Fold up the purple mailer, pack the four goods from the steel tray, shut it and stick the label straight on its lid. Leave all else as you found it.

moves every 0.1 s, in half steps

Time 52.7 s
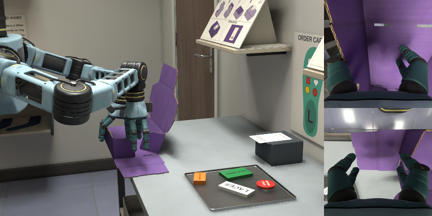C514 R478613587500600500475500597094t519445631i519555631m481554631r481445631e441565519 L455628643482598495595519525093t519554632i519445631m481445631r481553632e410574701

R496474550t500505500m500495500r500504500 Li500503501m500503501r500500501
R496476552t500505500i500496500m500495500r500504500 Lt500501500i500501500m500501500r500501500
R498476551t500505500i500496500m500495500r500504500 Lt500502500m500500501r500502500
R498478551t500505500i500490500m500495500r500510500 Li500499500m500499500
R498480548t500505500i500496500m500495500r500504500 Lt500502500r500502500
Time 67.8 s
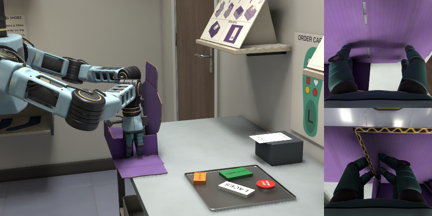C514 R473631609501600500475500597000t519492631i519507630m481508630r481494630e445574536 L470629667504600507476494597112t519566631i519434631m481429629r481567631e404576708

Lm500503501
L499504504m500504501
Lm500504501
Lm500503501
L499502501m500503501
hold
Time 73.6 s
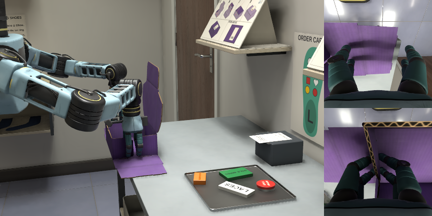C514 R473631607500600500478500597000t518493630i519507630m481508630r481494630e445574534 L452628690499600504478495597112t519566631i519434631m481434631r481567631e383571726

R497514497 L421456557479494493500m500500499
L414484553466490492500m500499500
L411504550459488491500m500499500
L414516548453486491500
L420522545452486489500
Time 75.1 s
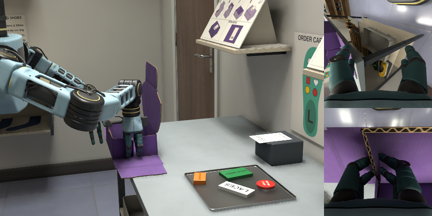C514 R473631607500600500478500597000t518493630i519507630m481508630r481494630e445574534 L428646711530562428476578558112t519566631i519434631m481434631r481567631e351564734

L510566490469500486500
L504538490
hold
L499504496
hold
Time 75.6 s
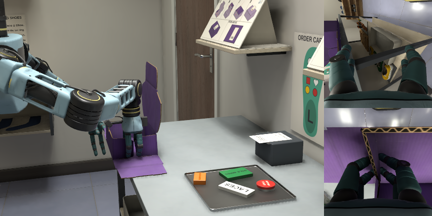C514 R473631607500600500478500597000t518493630i519507630m481508630r481494630e445574534 L430654710533550420481587546112t519566631i519434631m481434631r481567631e356576731

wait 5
Ri499481490
hold
hold
hold
hold
L503500480499500499500
L507500465497500497500
L511498452494500497500
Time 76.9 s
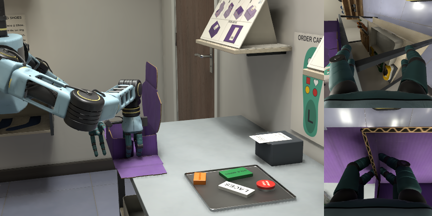C514 R473631607500600500478500597000t518493630i519507630m481508630r481494630e445574534 L431654707534549420481587545112t519566631i519434631m481434631r481567631e356576731

L509494453e517508497
L507480465
L503462477501500501500
L498450487504500501500
L499442493507500501500t500499500i500501500m500501500r500498500
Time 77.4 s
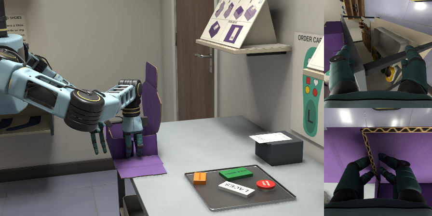C514 R473631607500600500478500598000t518493630i519507630m481508630r481494630e445574534 L432649701534549420481587545112t519566631i519434631m481434631r481567631e355572732

L501428487513502504500t500495501i500507502m500507502r500492502
L504414479518504507500t500490503i500514504m500515504r500485504
L507406473524508510500t500483504i500526505m500526505r500473505
L510408470526508508500t500483503i500527503m500526503r500473503
L515418467526510508500t500479501i500533499m500532498r500467499
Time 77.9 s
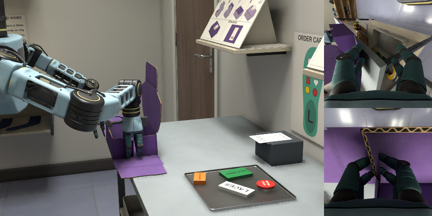C514 R473631607500600500478500598000t518493630i519507630m481508630r481494630e445574534 L433632698528562426479579558069t519547635i519461636m481462637r481539636e350560735

L519430466521510507500t500485500i500524497r500476497
L521438464521510507500t500489498i500515496m500514496r500485496
L524442464520508505500t500517496i500471496m500467496r500530496
L529446462517508505500m500456494
L536450457514508506500t500512497i500476497m500460492r500524497
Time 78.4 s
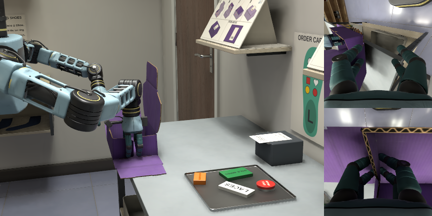C514 R473631607500600500478500598000t518493630i519507630m481508630r481494630e445574534 L438620691521573434479569570082t519551632i519453633m481450632r481547633e351557736

L546454453511510503500t500504499i500490498m500473491r500510498
L552456450509510503500t500498500i500499499m500495498r500501499
L556460449506510500500t500496500i500506500m500513503r500494500
L557462447504508501500t500490501i500515501m500525505r500485501
L557468441500506500500t500483500i500527499m500535502r500473499
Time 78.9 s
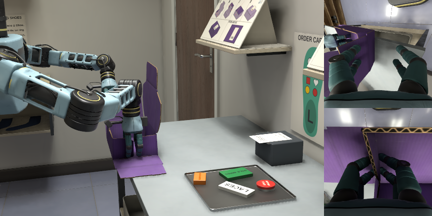C514 R473631607500600500478500598000t518493630i519507630m481508630r481494630e445574534 L449611682515576437483565574070t519545632i519458632m481456631r481542632e362562735

L555476433t500481499i500527497m500531498r500472497
L553482429496502499500t500505499i500491499m500491499r500509499
L550488426494500497500t500510500r500517500
L545500426491500497500i500476499m500476499
L539514423491498497500t500501496i500491496m500491496r500505496
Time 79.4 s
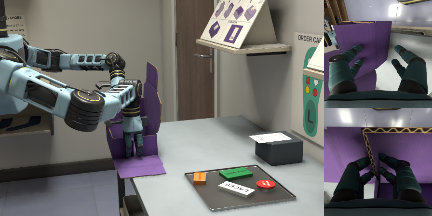C514 R473631607500600500478500598000t518493630i519507630m481508630r481494630e445574534 L460608669514574434484567572072t519544631i519456631m481455631r481543631e376567731

L529532425496498499500t500497500i500503500m500504500r500496500
L519544429503498500500t500492500i500514500m500515500r500488500
L511538449t500500498i500501498m500502498r500501498
hold
Rt501512495i499481490m499482491r499517491 L501510487i500495497m500494498
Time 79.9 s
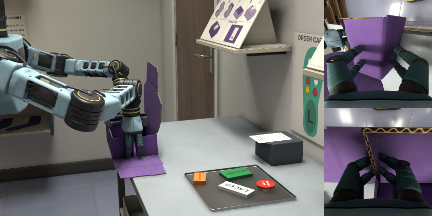C514 R473631607501600500478500598000t518493630i519507630m481508630r481494630e445574534 L463614658515574434484567572064t519541628i519460628m481460628r481539629e383572726

Ri499481490m499482491r499517491 Li500496498m500496499
Ri499481490m499482491r499517491 Li500497499m500497499
Ri499481489m499482491r499517491
Ri499481489m499482491r499517491
R497506494i499481489m499482491r499517491 Li500499501m500499500
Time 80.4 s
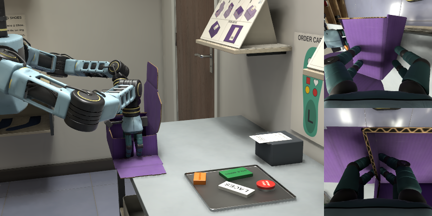C514 R473631607501600500478500598000t518493631i519507630m481508630r481494630e445574534 L463614658515574434484567572069t519542628i519457626m481456627r481542628e383572726

R497500494i499481489m499482491r499517491 L499504496503500500500t500498496i500502497m500502497r500498496
R497494494i499481490m499482491r499517491 L500514489514500503500t500497500i500506500m500506500r500495500
R497488497500502500500i499481490m499482491r499517491 L501528479530500507500t500493500i500513499m500513499r500489499
R497490497i499481490m499482491r499518491 L501540476541500509500t500487498i500522496m500522496r500480497
Ri499481490m499483491r499518491 L501546479547500509500t500486496i500523494m500523494r500479495
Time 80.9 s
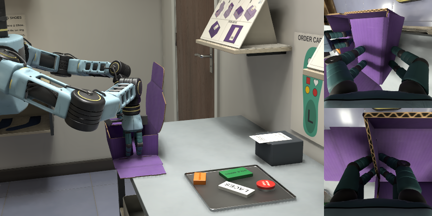C514 R473630607500600500479500598000t519493631i519507630m481507630r481494630e445574534 L464618656512583446482555581046t519532625i519470624m481469625r481530625e388571724

Ri499481489m499483491r499518490 L500544486547500509500t500494498i500511497m500511497r500490497
Rt500513494i499481490m499483491r499519490 L498544490545500508500t500504501i500496501m500497501r500502501
Ri499481490m499483492r499519490 L497542494541500507500t500508502i500490502m500491502r500509503
Ri499481490m499483492r499519490 L499538499538500507500i500492502r500507502e552492458
Ri499481490m499483491r499518490 L497530503531500505500m500497501r500502501
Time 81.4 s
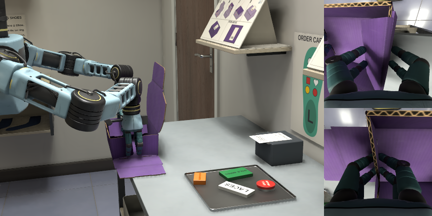C514 R473629607500600500479500598000t519493631i519507630m481508631r481494630e445574534 L464626655507596473479528594051t519535625i519468624m481467624r481533625e397569718

L496522504523500505500t500500499i500500499m500500499r500499499
L494518506518500504500
L494516506516500504500r500499499
L494514506516500504500
L496512504514500503500t500500499i500500499r500499499
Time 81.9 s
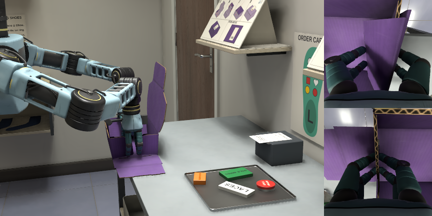C514 R473629607500600500479500598000t519493631i519507630m481508631r481494630e445573534 L464629657504599485478516596050t519535624i519468623m481468623r481532625e401568715

hold
L496506501m500501499
Lr500500499
L496500501t500499499i500502499m500502499r500499499
L496500499t500498499i500503499m500503499r500498499
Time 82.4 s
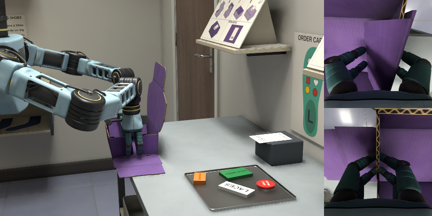C514 R473629607500600500479500598000t519493631i519507630m481508631r481494630e445573534 L464630657503599488478512597049t519534623i519469622m481468622r481532623e402568714

R497498500 L494502500i500504498m500504498r500496498
L494504500504500501500t500497499i500505498m500505498r500495498
L493504504510500501500i500505498m500506498r500494498
L493504507516500504500t500497499i500505498m500506498r500493498
L493504510518500504500t500497498i500505497m500506497r500493497
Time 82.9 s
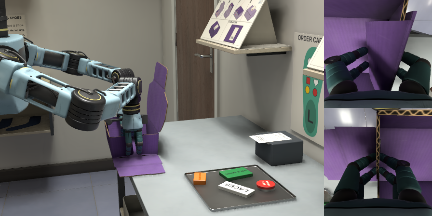C514 R473629607500600500479500598000t519493631i519507630m481508630r481494630e445573534 L463630658502600493478507597041t519530622i519473620m481473620r481528622e403568713

L494502511518500504500t500497498i500505497m500506497r500493497
Lt500497498i500505497m500506497r500493497
Lt500497497i500505497m500506496r500494496
Lt500497496i500506496m500506496r500494495
Lt500496496i500506495m500506495r500493494
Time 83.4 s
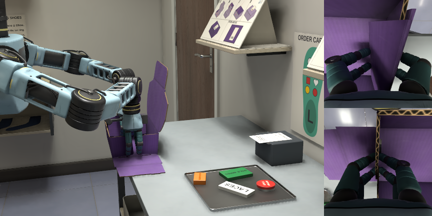C514 R473629607500600500479500598000t519493631i519507630m481508630r481494630e445573534 L463631659500600500478500598030t519525617i519479615m481478616r481522617e405567712

Lt500496495i500507494m500507494r500492493
Lt500492490i500510489m500510488r500488487
Lt500489488i500512486m500513485r500486484
Lt500491492i500511490m500512489r500488489
L496502499t500499501i500502500m500503500r500496499
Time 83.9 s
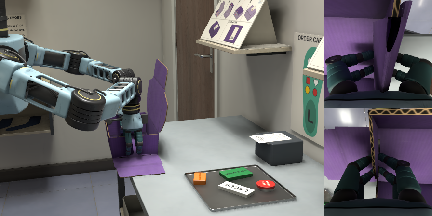C514 R473629607500600500479500598000t519493631i519507630m481507630r481494630e445573534 L463631660500600500478500597015t519518608i519487606m481486607r481517609e405567712

Lt500500501i500498503m500499502r500498500
Lt500498499i500501501m500501500r500495497
R496500499 Lt500496497i500503498m500503497r500493495
Lt500497498m500503498r500494496
Lt500496497i500505497m500505497r500492494
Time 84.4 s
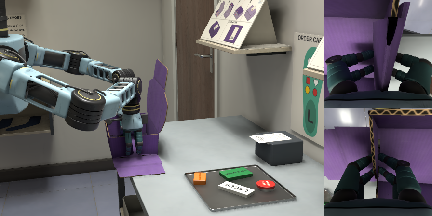C514 R473629607500600500479500598000t519493631i519507630m481507630r481494630e445573534 L463631659500600500478500598016t519519609i519486608m481485608r481518610e405567712

Lt500493495i500509494m500510494r500487491
Lt500490493i500512491m500513490r500484487
L497500500i500511492m500511491r500485488
Lt500493496i500507495m500508494r500487490
Lt500495497i500503498m500504498r500490492
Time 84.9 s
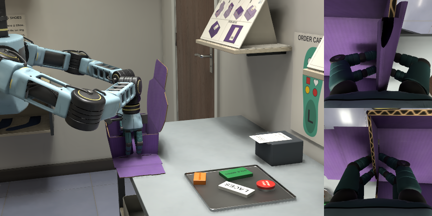C514 R473629607500600500479500598000t519493631i519507630m481507630r481494630e445573534 L463631660500600501478499598008t519516608i519492606m481491606r481515609e405567711

Lt500496497i500501499m500502499r500491493
Lt500494495i500505496m500505496r500487490
L496500499t500491493i500509492m500509492r500484486
Lt500491492i500510491m500510491r500483485
L494502500
Lt500493494i500508492
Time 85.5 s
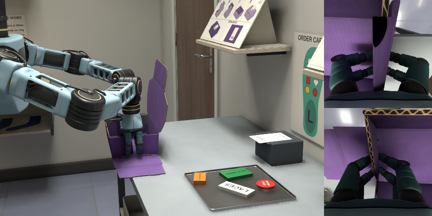C514 R473629607500600500479500598000t519493631i519507630m481507630r481494630e445573534 L463631660500600501478499597004t519513606i519493605m481492606r481512608e405567712

hold
L497500500
hold
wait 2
L496508499t500495496i500507494m500507494r500487488
L496516499t500497497i500504496m500504496r500490490
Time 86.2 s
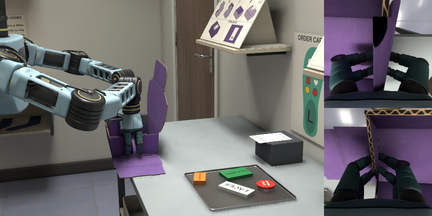C514 R473629607500600500479500598000t519493631i519507630m481507630r481494630e445573534 L463632660500600500478500597004t519513606i519493605m481492606r481512608e405567712

L496524499t500498499i500502498m500502498r500492493
L497528500t500499499i500501498m500501498r500494493
L497528500i500501499m500501499r500495495
L497526500t500501500i500501499m500501499r500496496
L496524499i500501499r500497497
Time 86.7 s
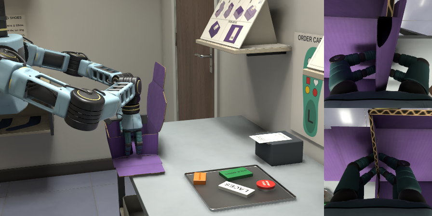C514 R473629607501600500479500598000t519493631i519507630m481508630r481494630e445573534 L463635660501600499478501597007t519514606i519491606m481490606r481512607e404569712

Li500500499r500498498
Lm500501499
L496520501
hold
Lr500498499
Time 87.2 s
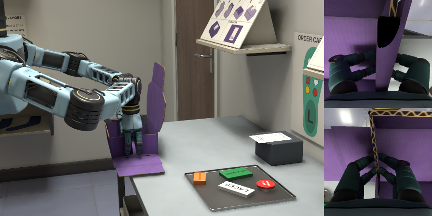C514 R473629607500600500479500598000t519493631i519507630m481508630r481494630e445573534 L463635660501600499478501597008t519515606i519491606m481490606r481512606e405569711

Lt500499499i500502498m500503498r500496498
Rt499513494m500484492r500519490 L496518501t500495496i500508494m500508493r500490493
Lt500492494i500511491m500511490r500487490
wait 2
Ri500482491r500518490
Rt500506497i500491496m500492497r500509496
Rt500499500i500501500m500501500r500499500
Rt500497500i500502500m500502500r500498500
Rt500496500i500504500m500504500r500496500
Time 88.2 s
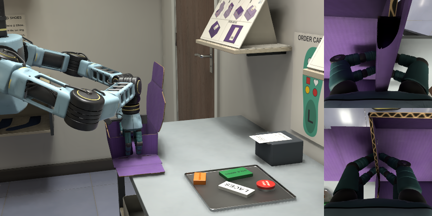C514 R473629607500600500479500598002t519490631i519509631m481510631r481492631e445573534 L463635660501600500478501597004t519512606i519492605m481491605r481511606e405569711

Rt500492500i500508500m500508500r500492500
Rm500507500r500492500
Rm500504500
Rt500499500i500502500m500501500r500498500
R500490497t500497500i500504500m500503500r500496500
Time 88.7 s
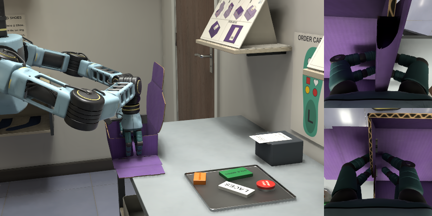C514 R473629607500600500479500598017t519483631i519516631m481516631r481484631e445573534 L463635660501600500478500597004t519512606i519492605m481491605r481511606e405569711

R500472494t500499500i500501500m500501500r500499500
R501454490t500495500i500506500m500506500r500494500
R500444489t500498500i500502500m500502500r500498500
R501444490t500494500i500507500m500506500r500493500
R499450493t500498500i500502500m500502500r500498500
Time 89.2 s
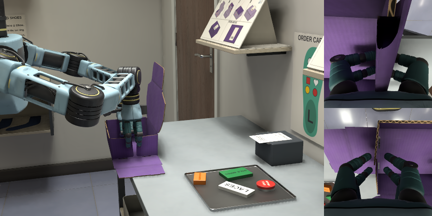C514 R473619605501600500479500598029t519477631i519522631m481522631r481478631e446570532 L463635660501600500478500597004t519512606i519492605m481491605r481511606e405569711

R497456497499502501500t500494500i500506500m500507500r500494500
R497460497t500498500i500501500m500502500r500499500
R499460499499504501500t500494500i500507500m500507500r500493500
R496460499t500499500i500502500m500501500r500498500
R493468482504502501500t500493500i500508500m500507500r500492500
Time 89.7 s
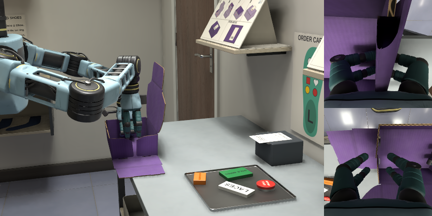C514 R473610604500600500480500598039t519472631i519528631m481528631r481472631e447567532 L463635660501600500478500597004t519512606i519492605m481491605r481511606e405569711

R487484456509502503500t500498500i500502500m500502500r500498500
R482498432513502501500t500492500i500508500m500508500r500492500
R479504418514500503500t500498500i500502500m500502500r500498500
R478508414516500504500t500492500i500509500m500509500r500491500
R479508413516500504500t500498500i500502500m500502500r500498500
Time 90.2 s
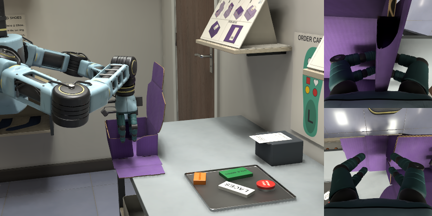C514 R469609591498600509481491598056t519464632i519536631m481535631r481464631e440566517 L463635660501600500478500597004t519512606i519492605m481491605r481511606e405569711

R478516411516502504500t500492500i500509500m500509500r500491500
R475526408517504503500t500499500i500502500m500502500r500498500
R472536408517508503500t500492500i500509500m500509500r500491500
R469542406518510504500t500498500i500502500m500502500r500498500
R469546406520510503500t500491500i500509500m500509500r500491500
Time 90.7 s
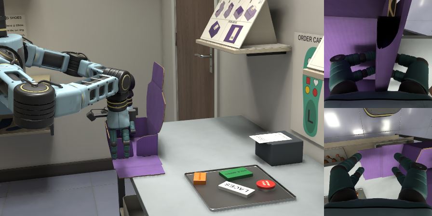C514 R465615572497598522485478596069t519457632i519542632m481542632r481458631e423561498 L463635660501600500478500597004t519512606i519492605m481491605r481511606e405569711

R469546406520510503500t500497500i500503500m500503500r500497500
R471548407521510504500t500492500i500509500m500509500r500491500 Lm500510491
R475548411524510504500t500497500i500503500m500504500r500497500
R482552421530510504500t500492499i500509499m500509499r500491499
R492554434537508502500t500497499i500504499m500504499r500496499
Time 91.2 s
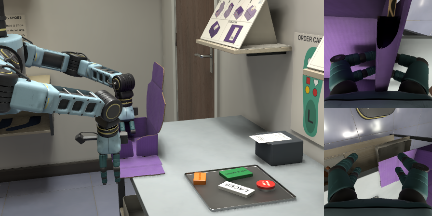C514 R460625555496592539492461592088t519447631i519552631m481552631r481448631e405549488 L463635660501600500478500597004t519512606i519492605m481491605r481511606e405569711

R499558443541508501500t500493500i500508500m500508500r500492500
R505560449544508501500t500497500i500503500m500503500r500497500
R507564453545508500500t500493500i500507500m500507500r500493500
R507566462545508500500t500497500i500503500m500503500r500497500
R508574474545506500500t500494500i500507500m500507500r500493500
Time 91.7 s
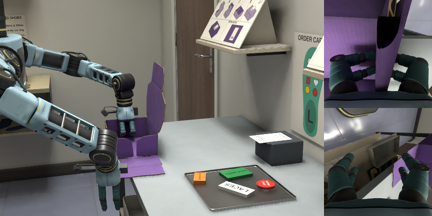C514 R461636546497576566498434575103t519440631i519559631m481560631r481441631e402548487 L463635660501600500478500597004t519512606i519492605m481491605r481511606e405569711

R510582490545504500500t500498500i500503500m500503500r500497500
R509590503547502498500t500495500i500506500m500506500r500494500
R507594510547502498500
R506576511538502498500 Li500509492
hold
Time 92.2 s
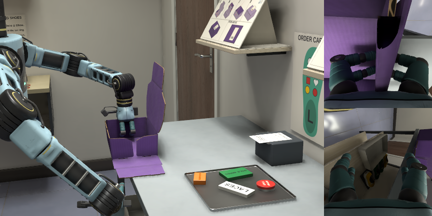C514 R463653547498552586499414552112t519434631i519566631m481566631r481434631e410565492 L463635660501600500478500597004t519512606i519492605m481491605r481511606e405569711

R501520504
hold
hold
hold
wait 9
R499502518503500500500
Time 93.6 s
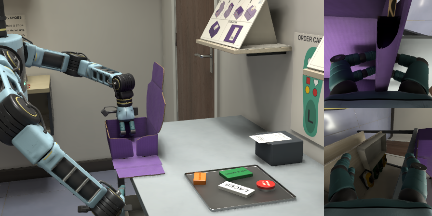C514 R463654547499550586499414550112t519434631i519566631m481567631r481434631e411569493 L463635660501600500478500597004t519512606i519492605m481491605r481511606e405569711

R499502535506498500500
R498502548
R498496548
R498480534
R499464521
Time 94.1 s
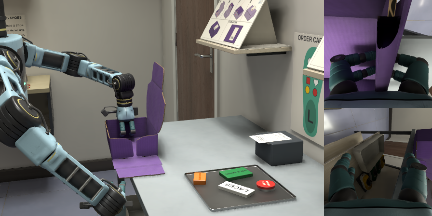C514 R463653554498548588499412548112t519434631i519566631m481567631r481434631e412570494 L463635660501600500478500597004t519512606i519492605m481491605r481511606e405569711

R499452510497500500500
R497444509494498500500t500501500i500499500m500498500r500502500
R496428513486496500500t500505501i500493502m500493502r500507502
R495414520479494499500t500509503i500485504m500486504r500515504
R496406527473492499500t500517504i500473505m500474505r500526505
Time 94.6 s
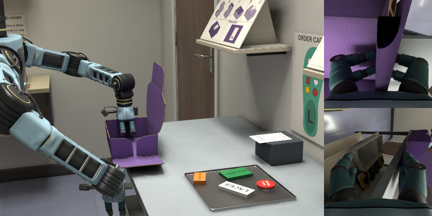C514 R463641556497554584498416554105t519439632i519560633m481559633r481440633e409560490 L463635660501600500478500597004t519512606i519492605m481491605r481511606e405569711

R499408533473492499500t500517503i500473503m500474503r500526503
R502420535475492497500t500521501i500467499m500468499r500533499
R506430537477492497500t500516499i500475497m500476496r500525497
R507438538477490497500t500511498i500485496m500486496r500516496
R510442541479490499500t500483496i500529496m500536494r500471496
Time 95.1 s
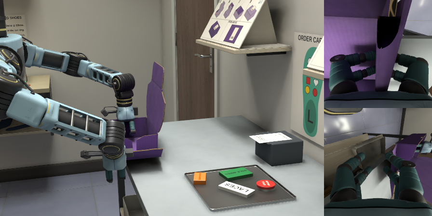C514 R463625563493568573493427568039t519466634i519521634m481519633r481479633e406552488 L463635660501600500478500597004t519512606i519492605m481491605r481511606e405569711

R516446547482490499500m500547494
R520450554484492499500t500488498i500524498m500542492r500476498
R526456559489492500500t500496499i500510498m500527490r500490498
R529458565493490499500t500502500i500501499m500504498r500499499e570536535
R532460568494490500500t500504500i500494500m500486504r500507500e577534542
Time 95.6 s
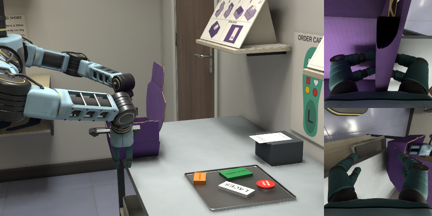C514 R467615573489575565488434574086t519449632i519551632m481565626r481449631e412555491 L463635660501600500477501597004t519512606i519492605m481491605r481511606e405569711

R533462572496490499500t500511500i500482500m500471505r500519500e575536546
R529468576t500520499i500469497m500461501r500532497e574536550
R525476580503498500500t500520498i500470495m500466497r500530495e571534553
R521482585t500493500i500512500m500509500r500487500
R519488586506500500500t500488500i500520501m500522500r500479501
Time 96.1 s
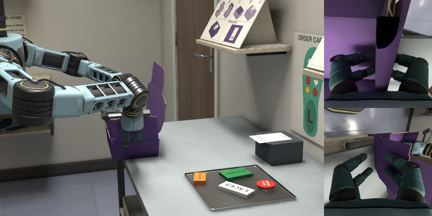C514 R473608588486576564485435574041t519467631i519524630m481525630r481476630e424560498 L463635660501600500477500597004t519512606i519492605m481491605r481511606e405569711

R514500586508500500500m500527500
R506516585510500501500t500499496i500507496m500511496r500493496
R498534579504500501500t500503500i500497500m500497500r500503500
R492544574499500499500t500507500i500489500m500487500r500511500
R492538551t500500498i500501498m500498498r500499498
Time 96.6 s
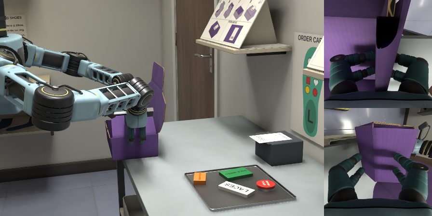C514 R474611604486573567485432572063t519460630i519539630m481541630r481461630e432566507 L463635660501600500477500597004t519512606i519492605m481491605r481511606e405569711

R495524528t500498498
Ri500506497m500504498
Ri500505498
Rm500502500r500499500
Ri500501500
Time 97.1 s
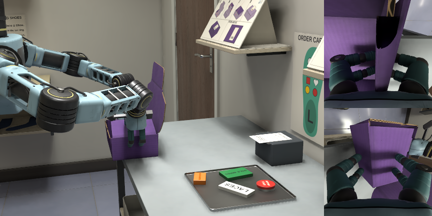C514 R474614607486574566485433572069t519458628i519544627m481541627r481458628e433567509 L463635660501600500477500597004t519512606i519492605m481491605r481511606e405569711

R497510509490500499500t500501500i500496500m500498500r500503500
R496524518476500496500t500506500i500489500m500492500r500509500
R493536524462500493500t500512499i500480498m500482498r500519498
R495544523455500492500t500519496i500470493m500470493r500529493
R496546516453500491500t500511498i500482496m500481496r500518496
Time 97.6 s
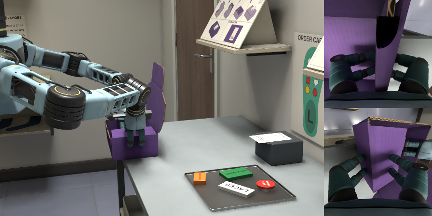C514 R474618609489584553483446582042t519468627i519527626m481528626r481469626e438566514 L463635660501600500477500597004t519512606i519492605m481491605r481511606e405569711

R496546516455500492500t500502500i500499500m500498500r500508499
R496546516457500492500t500493502i500510502m500510502r500496502
R496546513462500493500t500492502i500513503m500512503r500493503
R497538506467500493500i500508502
R499528499474500495500
